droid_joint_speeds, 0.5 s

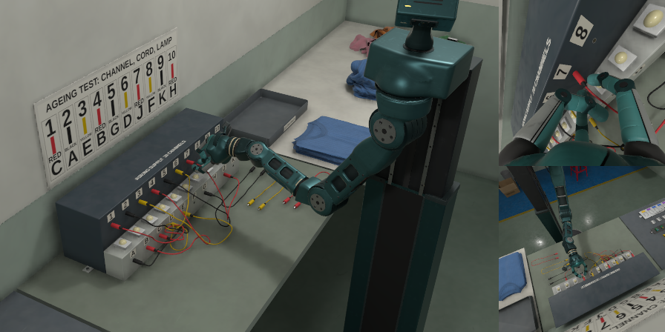R joints 100 24 77 56 -20 126, 31 -650 937, 9 -76 -65, -7 64 -76, 29, tips 0 29 105, 17 10 151, -17 10 151. Torso joints 676. Base. Camera 1359 444 2009, -70 -47 -53, -57 82 3

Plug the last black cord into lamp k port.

[0.00, 0.00, 0.20, -0.38, -0.13, 0.41, 0.82, 0.000, 0.000, 0.000, 0.000, 0.000, 0.000, 0.000, 0.000, 0.000, 0.000, 0.000, 0.000, 0.000]
